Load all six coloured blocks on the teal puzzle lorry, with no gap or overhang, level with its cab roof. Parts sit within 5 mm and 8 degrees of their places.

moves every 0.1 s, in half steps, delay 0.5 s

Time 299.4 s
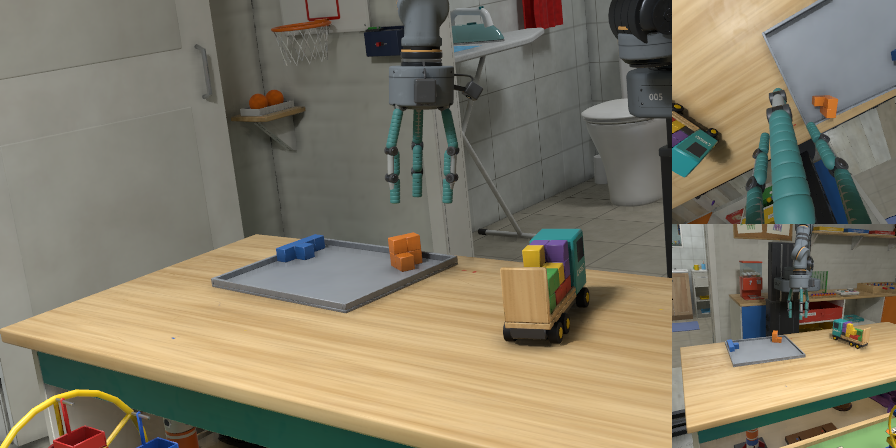C514 R520596684486599492415492553078e576489702

R499546502
R500524500500500500500
R501510498
hold
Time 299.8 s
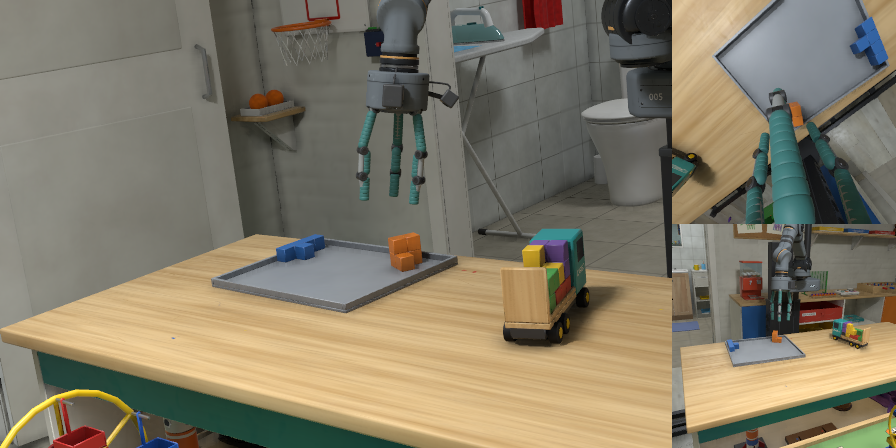C514 R511603702481598493425490565078e569493710

hold
hold
hold
R500512500
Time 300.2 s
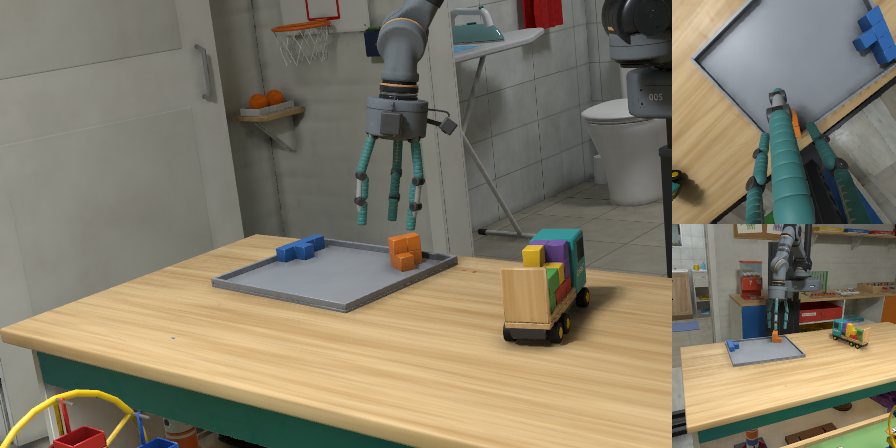C514 R510611703480598493425489566078e566497710

R499524497
R499542497
R498554499
R500556500
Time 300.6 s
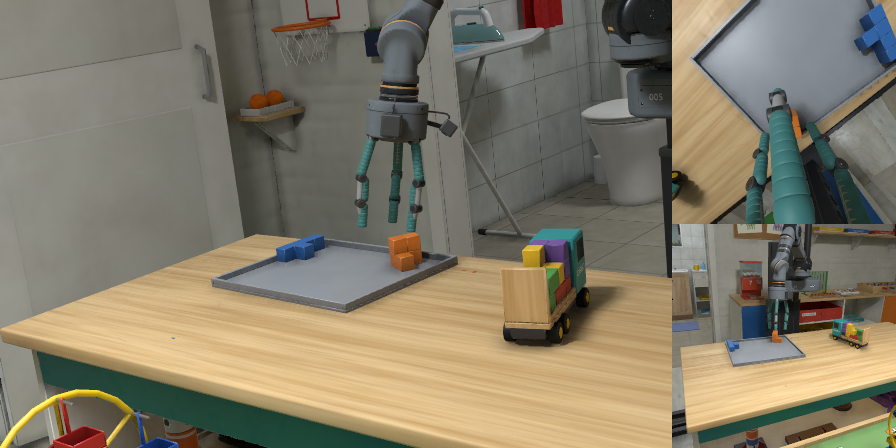C514 R510611702480598493425489566078e566497710

R500546500
R500530500
R500514500
R500504500
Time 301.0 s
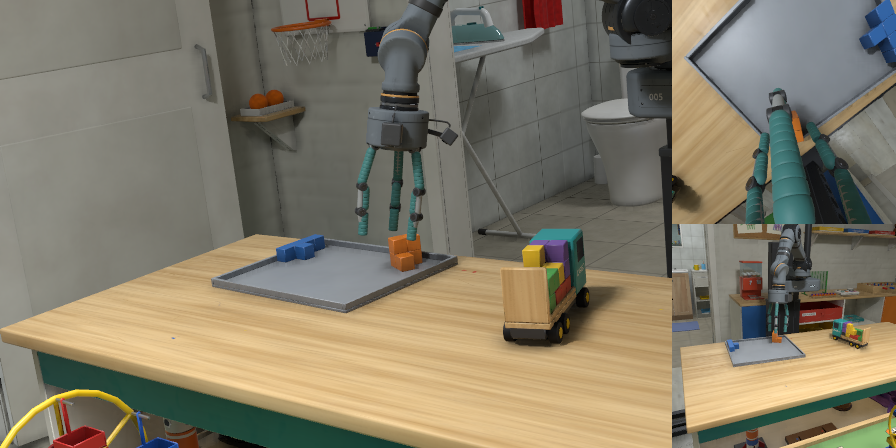C514 R510618702480598493425490565078e562502710

hold
hold
R500500500500498500474
hold
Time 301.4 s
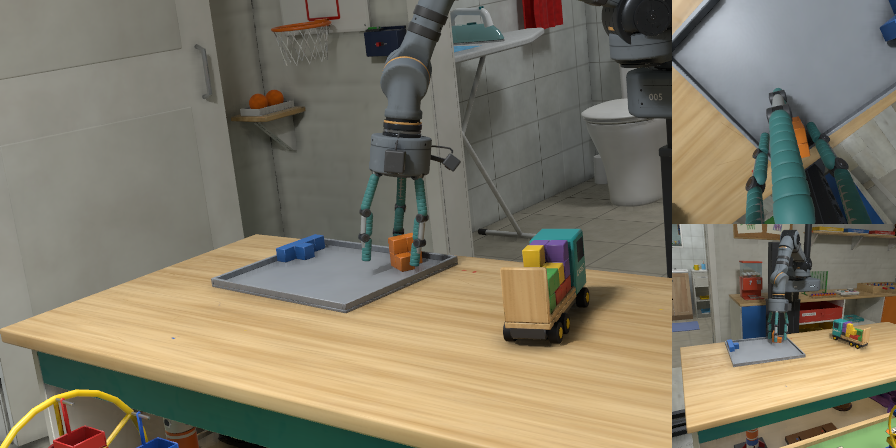C514 R510627702480598493425489565078e559507709

R500500500500500500500
hold
hold
hold
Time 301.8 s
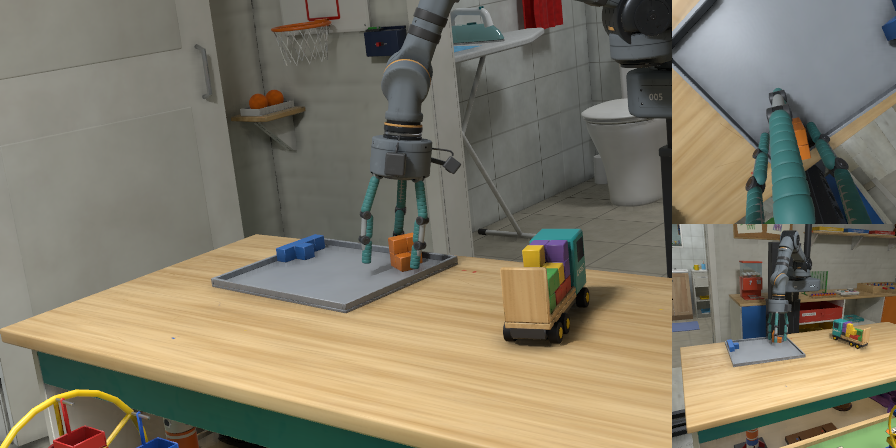C514 R510627702480598493425489565077e559507710

hold
hold
R500498500500500500490
R500492500
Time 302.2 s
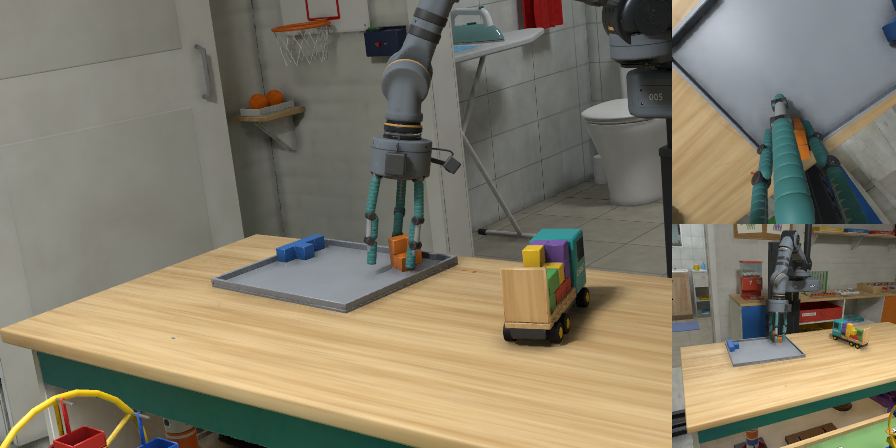C514 R510627702480598493425489565058e559507710

R500480500
R500468500
R500466500
R499476502
R500488500
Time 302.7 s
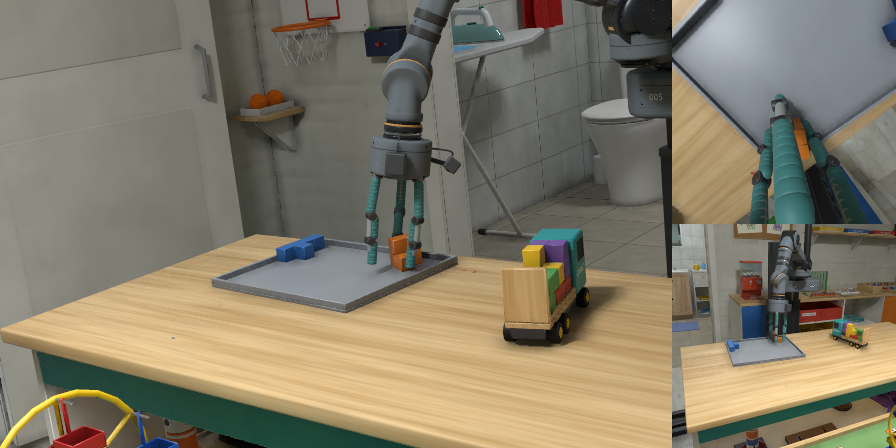C514 R510627702480598493425489565058e560507710

hold
R500498500
hold
hold
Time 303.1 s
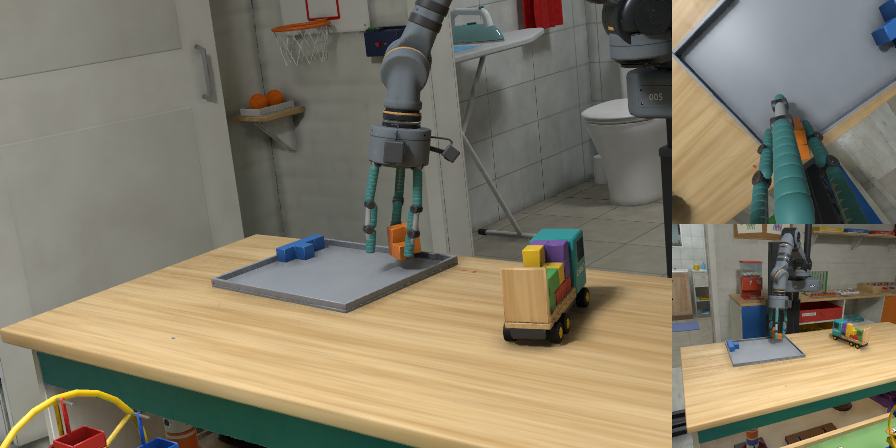C514 R510620702480598493425489565057e562503710

R500486500
R500466500
R500430500
R501402498
R507398485501496498500
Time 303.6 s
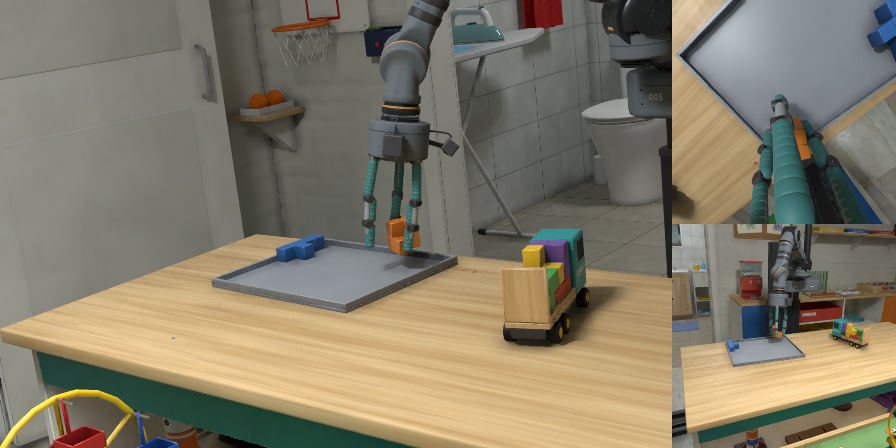C514 R510619702480598493425489565057e562502710

R513414466501492498500
R525446432501486498500
R536476402500480500500
R542494383500476500500e534498437
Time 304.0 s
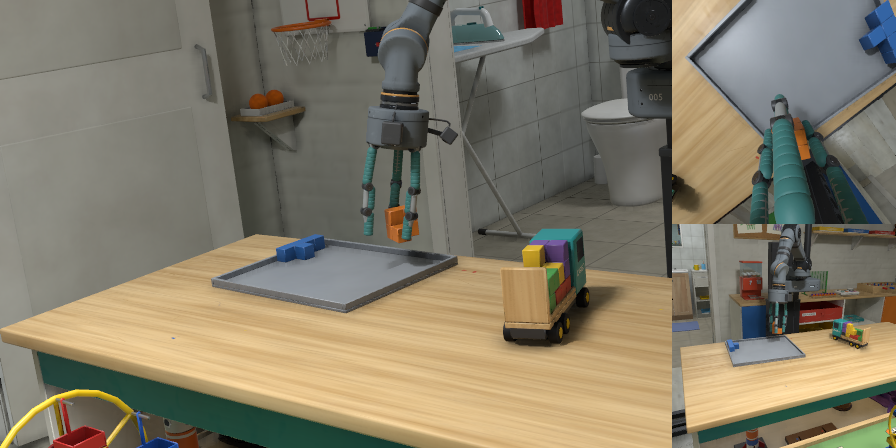C514 R510609702480598493425489565057e568494710

R545498380500474500500e533504435
R545498380500474500500
R545500380500474500500
R545500380498474499500
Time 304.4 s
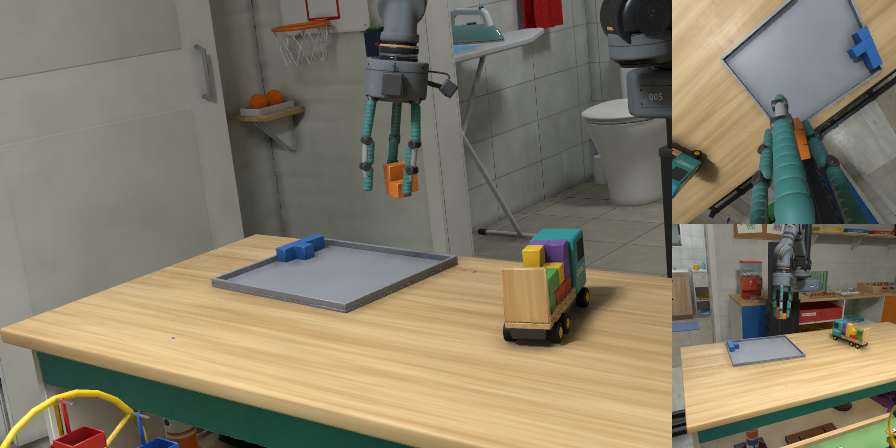C514 R514593692481598492420490559057e577487704

R545500380498474499500
R545500380498474499500
R545500380500476500500
R545500380499474502500
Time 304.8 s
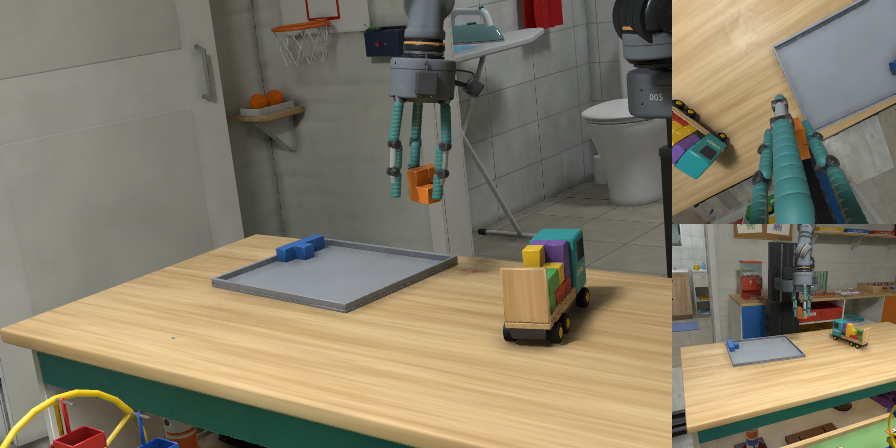C514 R524593666483598489410489543057e583489691

R545500380497474501500
R545500380497474501500
R542502383498476499500
R538514397498478499500
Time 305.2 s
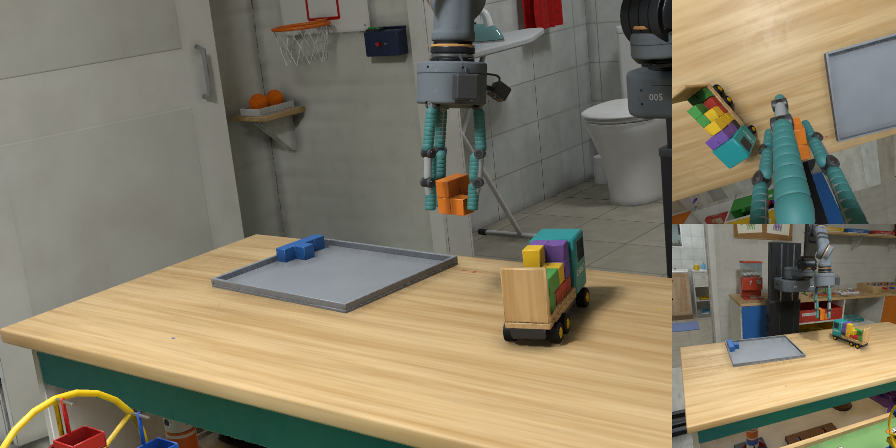C514 R534593640486598486404490525057e588492678

R531530413497482501500
R519546445497488501500
R508554473
R502542492496498499500
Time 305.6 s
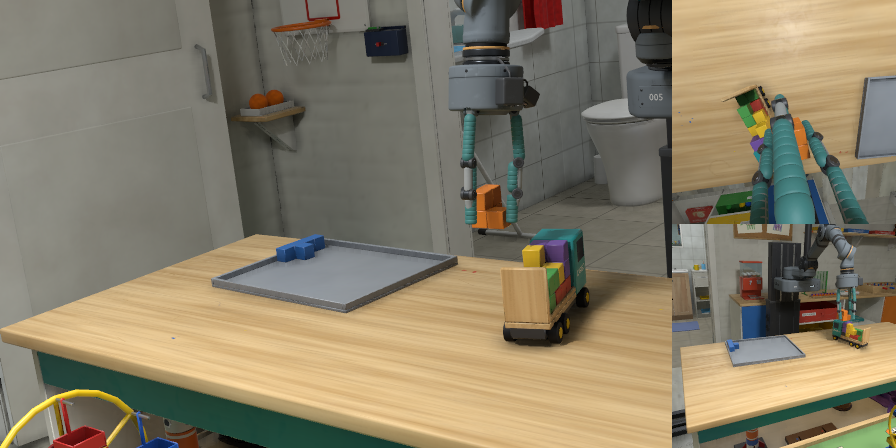C514 R544593615488598484401489506057e591500664

R500522500
R499508502
R497504501
hold
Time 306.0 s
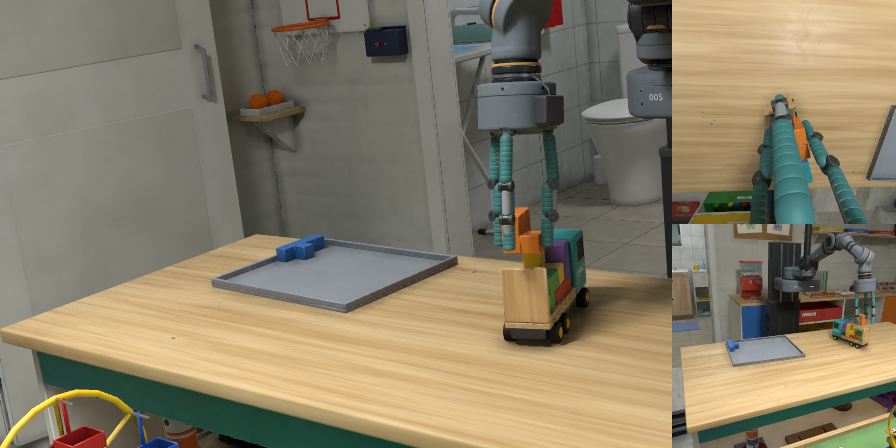C514 R550601599490598483401489495057e592510656

hold
R500500500
hold
hold
